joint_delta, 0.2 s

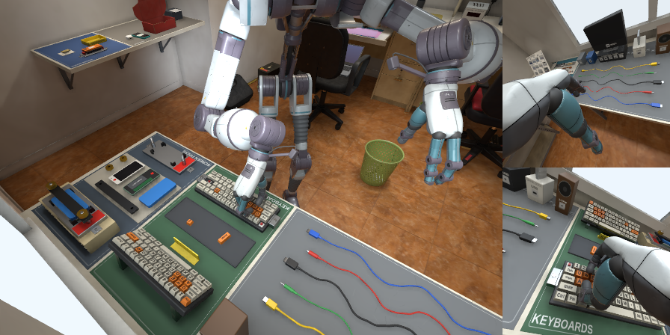R joints 35 23 -22 114 -4 -103 72, 661 -231 35, 7 11 -99, 65 -75 -4, 9, tips 24 36 135, 26 77 135, 9 56 81. L joints 85 45 -57 113 48 -90 55, 731 162 290, 0 0 -100, -100 0 0, 119, tips 21 14 152, 30 -130 154, 6 -130 154. Torso joints 509. Base. Camera 1177 -274 722, -71 5 -70, 8 100 -1

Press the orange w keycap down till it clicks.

R498496501505508491496498t500503499i500501500m500500507 B500500500
